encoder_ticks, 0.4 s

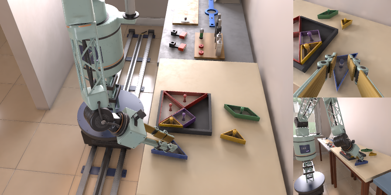R joints -19 59 100 -108 -52 26, 686 496 58, -26 70 -66, 94 35 0, 36. Torso joints 187. Camera 1414 556 1015, -71 -14 -69, -16 99 -4
1831,2724,3188,818,1454,2348,36,187

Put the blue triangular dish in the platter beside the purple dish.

1830,2724,3190,820,1456,2346,0,187
